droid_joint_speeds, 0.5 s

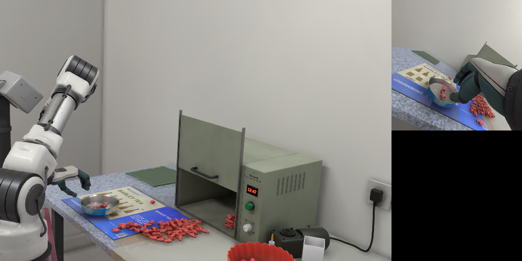R joints -53 49 40 133 62 -94 -17, 482 381 105, 53 22 -82, 78 26 57, 28, tips 15 25 124, 21 68 125, 4 68 125, -12 69 122. Camera 288 -1230 693, 36 91 -21, 93 -35 6

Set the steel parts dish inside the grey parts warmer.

[-0.10, 0.09, -0.06, -0.04, 0.02, -0.13, 0.02, 0.71, 0.000, 0.000, 0.000, 0.000, 0.000, 0.000, 0.000, 0.000, 0.000, 0.000, 0.000, 0.000]
